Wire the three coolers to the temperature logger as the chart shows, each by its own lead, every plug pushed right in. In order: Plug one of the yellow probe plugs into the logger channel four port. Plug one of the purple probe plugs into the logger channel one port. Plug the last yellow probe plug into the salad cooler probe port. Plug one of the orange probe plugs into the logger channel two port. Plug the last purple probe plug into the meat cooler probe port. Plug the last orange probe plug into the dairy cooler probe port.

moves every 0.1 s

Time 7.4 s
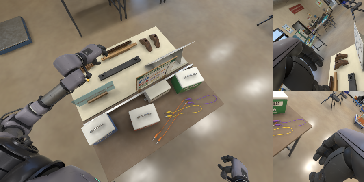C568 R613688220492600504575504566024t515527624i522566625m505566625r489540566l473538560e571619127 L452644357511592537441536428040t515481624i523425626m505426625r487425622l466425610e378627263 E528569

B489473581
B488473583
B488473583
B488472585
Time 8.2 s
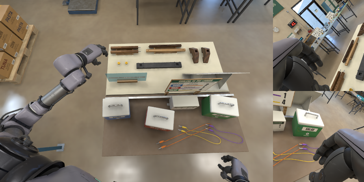C568 R613688220492600504575504566024t515527624i522566625m505566625r489540566l473538560e571619127 L452644357512592537441536428040t515481624i523425626m505426625r487425622l466425610e378627263 E528569

B490476574
B490477571
B490478567
B491479562
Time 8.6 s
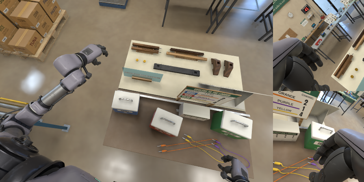C568 R613688220492600504575504566024t515527624i522566625m505566625r489540566l473538560e571619127 L452644357511592537441536428040t515481624i523425626m505426625r487425622l466425610e378627263 E528569

B492481557
B492483553
B493484549
B494486543
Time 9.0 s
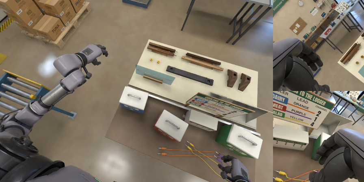C568 R613688220492600504575504566024t515527624i522566625m505566625r489540566l473538560e571619127 L452644357511592537441536428040t515481624i523425626m505426625r487425622l466425610e378627263 E528569

B495488536
B495490530
B496493523
B497495517
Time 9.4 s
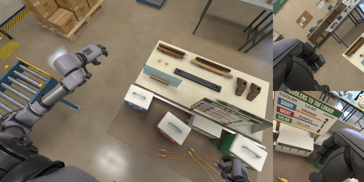C568 R613688220492600504575504566024t515527624i522566625m505566625r489540566l473538560e571619127 L452644357511592537441536428040t515481624i523425626m505426625r487425622l466425610e378627263 E528569

B498497510
hold
hold
hold
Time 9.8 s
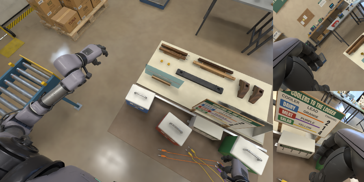C568 R613688220492600504575504566024t515527624i522566625m505566625r489540566l473538560e571619127 L452644357511592537441536428040t515481624i523425626m505426625r487425622l466425610e378627263 E528569

R500501500 L500501500
R500505500e500505500 L500505500e500505500
R500510500e501510500 L500510500e499510500
R500514500e501514500 L500515500e499514500
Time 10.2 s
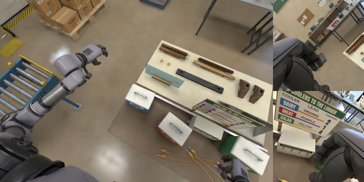C568 R613689220492600504575503566024t515527624i522566625m505566625r489540566l473538560e571619127 L452644357511592537441536428040t515481624i523425626m505426625r487425622l466425610e378627263 E528569

R500518500e500519500 L500518500e500518500
R500522500e497523501 L500522500e501522499
R500527500e494528502 L500526500e504525497
R500524500e497524501 L500524500e502523498
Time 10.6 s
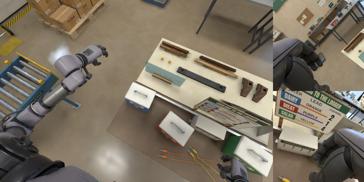C568 R613690220492600504575504566024t515527624i522566625m505566625r489540566l473538560e569621128 L452646357511592537441536428040t515481624i523425626m505426625r487425622l466425610e379628262 E528569

R500521500e499521500 L500521500e500521499
R500521500e499521500 L500521500e500521500
R500519500e501519500 L500519500e499519501
R500519500e501520500 L500519500e500520500
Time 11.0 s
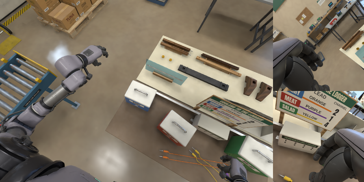C568 R613690220492600504575503566024t515527624i522566625m505566625r489540566l473538560e569621128 L452646357511592537441536428040t515481624i523425626m505426625r487425622l466425610e379628262 E528569

R500519500e501519500 L500519500e500519500
R500520500e500521500 L500520500e500520500
R500519500e501520500 L500519500e500520500
R500519500e501519500 L500519500e500520501
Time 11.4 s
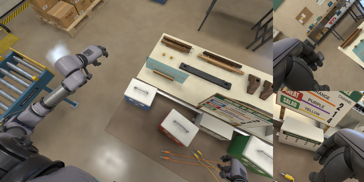C568 R613690220492600504575503566024t515527624i522566625m505566625r489540566l473538560e569621128 L452646357511592537441536428040t515481624i523425626m505426625r487425622l466425610e379628262 E528569

R500520500e500521500 L500520500e500520500
R500520500e500520500 L500519500e500520500
R500520500e500521500 L500520500e500520500
R500518500e501519500 L500519500e499519500
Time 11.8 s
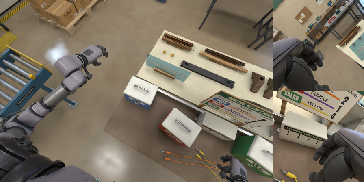C568 R613690220492600504575504566024t515527624i522566625m505566625r489540566l473538560e569621128 L452646357511592537441536428040t515481624i523425626m505426625r487425622l466425610e379628262 E528569

R500519500e501519500 L500520500e500520500
R500520500e501520500 L500520500e500520500
R500521500e500521500 L500521500e500521500
R500520500e500521500 L500520500e500520500
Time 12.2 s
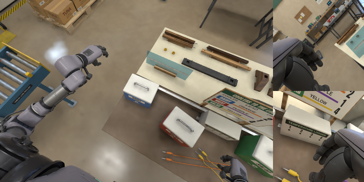C568 R613690220492600504575504566024t515527624i522566625m505566625r489540566l473538560e569621128 L452646357511592537441536428040t515481624i523425626m505426625r487425622l466425610e379628262 E528569

R500520500e500520500 L500519500e500520500
R500520500e500520500 L500520500e500520500
R500520500e501520500 L500520500e500520500
R500517500e503517499 L500517500e498518501
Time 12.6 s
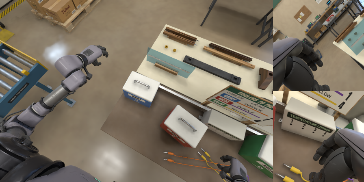C568 R613690220492600504575503566024t515527624i522566625m505566625r489540566l473538560e569621128 L452646357511592537441536428040t515481624i523425626m505426625r487425622l466425610e379628262 E528569

R500513500e507512498 L500513500e496515504
R500508500e505508498 L500509500e497510503
R500504500
hold
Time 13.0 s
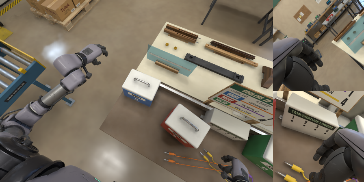C568 R613688220492600504575503566024t515527624i522566625m505566625r489540566l473538560e571619127 L452644357511592537441536428040t515481624i523425626m505426625r487425622l466425610e378627263 E528569

hold
hold
E499500
E484497
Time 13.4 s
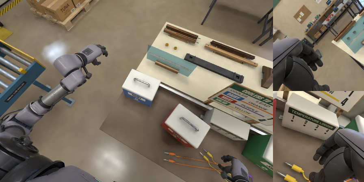C568 R613688221492600504575503566024t515527624i522566625m505566625r489540566l473538560e571619127 L451644357511592537441536428040t515481624i523425626m505426625r487425622l466425610e378627262 E528569

E456491
E422484
E394479
E380476
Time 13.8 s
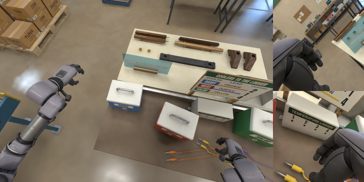C565 R612689258491600501549503587024t515527624i522566625m505566625r489540566l473538560e603620156 L414645333498592539468536412040t515481624i523425626m505426625r487425622l466425610e377628220 E509565

E383477
E404481
E439488
hold
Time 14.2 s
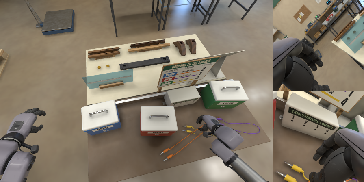C560 R596690297491600498514503599024t515527624i522566625m505566625r489540566l473538560e625621199 L385646295484592535502536407040t515481624i523425626m505426625r487425622l466425610e391629176 E487560

hold
hold
hold
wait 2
R498508501
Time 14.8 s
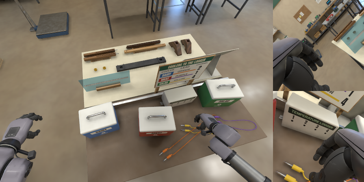C560 R593691300491600497510503599024t515527624i522566625m505566625r489540566l473538560e626621203 L382646290483592535506536407040t515481624i523425626m505426625r487425622l466425610e393629171 E485560

R496517501500499500500
R494524501500498500500
R494525502500498500500
R495522502500498500500
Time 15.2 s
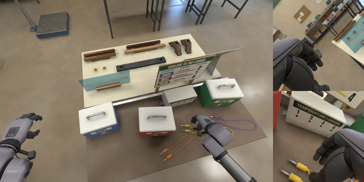C560 R591700301491600497508504600024t515527624i522566625m505566625r489540566l473538560e615632201 L382646290483592535506536407040t515481624i523425626m505426625r487425622l466425610e393629171 E485560

R497517501
R499510500
hold
hold
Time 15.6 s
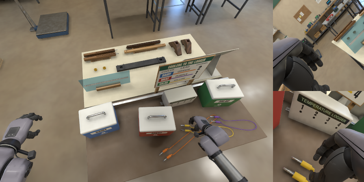C560 R590704301491600497507504600024t515527624i522566625m505566625r489540566l473538560e611636201 L382646290483592535506536407040t515481624i523425626m505426625r487425622l466425610e393629171 E485560

hold
R498509491500500499500t500497500i500503500m500503500
R496519484500501497500
R495524484
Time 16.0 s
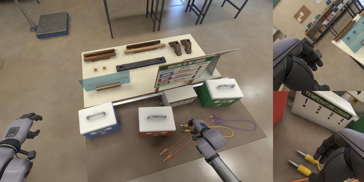C560 R589710297493600497508504600029t515524624i522569625m505569625r489540566l473538560e607638198 L382646290483592535506536407040t515481624i523425626m505426625r487425622l466425610e393629172 E485560

R496522491500501499500
R499517497
R499513499t500503500i500498500m500498500
R500508500t500506500i500495500m500495500
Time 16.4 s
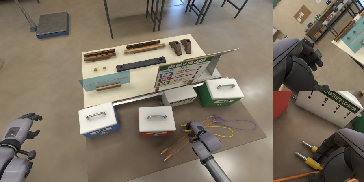C560 R589716296494600497508503600027t515526624i522568625m505567625r489540566l473538560e600641196 L382646290483592535506536407040t515481624i523425626m505426625r487425622l466425610e393629171 E485560

R500504501 L500500500
R500504500t500505500i500495500m500496501
R500504499499500500500t500504500i500495500m500496501
R500505499t500504500i500495500m500496501
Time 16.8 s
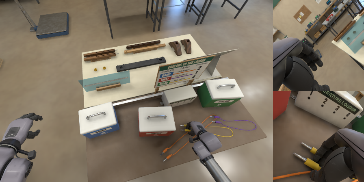C560 R589716297495600498508502600015t515531624i522562626m505561625r489540566l473538560e600642196 L382646290483592535506536407040t515481624i523425626m505426625r487425622l466425610e393629171 E485560

R500505499t500505500i499494500m500496501
Rt500505500i499494500m500496501
Rt500506500i500496500m500496501
R500506495t501504499i500497499m500499500
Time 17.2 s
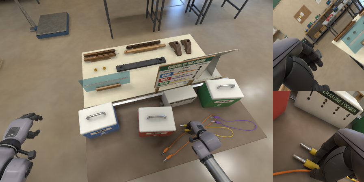C560 R589716297495600498508502600009t515533625i521559626m505556626r489540566l473538560e600642197 L382646290483592535506536407040t515481624i523425626m505426625r487425622l466425610e393629171 E485560

Rt501511497i499493498m500496498r500500499l500500499
Rt502517495i499490497m500493497r500500497l500500497
Rt502518494i499489497m500492497
Rr500500497l500500497
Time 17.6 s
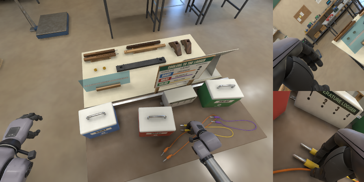C560 R589716297495600498508502600007t515535625i521558626m505556625r489540563l473538557e600642197 L382646290483592535506536407040t515481624i523425626m505426625r487425622l466425610e393629171 E485560

R500505495r500500497
R500503495l500500498
R500500496i499489496r500500497l500500498
R500491497
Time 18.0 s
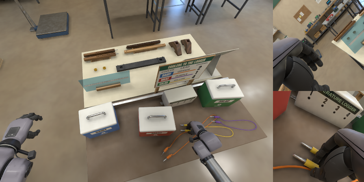C560 R589716296494600497508503600007t515535625i521558626m505556625r489540560l473538554e601642197 L382646290483592535506536407040t515481624i523425626m505426625r487425622l466425610e393629171 E485560

R500481499t502517494r500501497l500501498
R501477501
R501479501
R500487500r500501498l500501499
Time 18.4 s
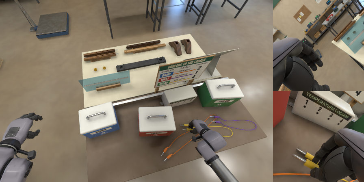C560 R589707296494600497508503600007t515535625i521558626m505556625r488541557l473539553e606638196 L382646290483592535506536407040t515481624i523425626m505426625r487425622l466425610e393629171 E485560

R500496500
hold
Rr500501500l500501499
R501499501500501500500
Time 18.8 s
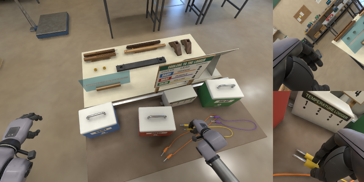C560 R589706296494600497509504600007t515535625i521558626m505556625r488542556l472540551e607637196 L382646290483592535506536407040t515481624i523425626m505426625r487425622l466425610e393629171 E485560

R502496503500505500500
R504493506500510500500
R506491509501514500500
R508490510501517500500
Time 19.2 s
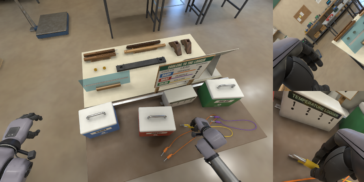C560 R591703300494600499525503597007t515535625i521558626m505556625r488543556l472540551e607638197 L382646290483592535506536407040t515481624i523425626m505426625r487425622l466425610e393629171 E485560

R509490511500518499500
R509491512500518499500
R510492513501519500500
R511494512500519500500
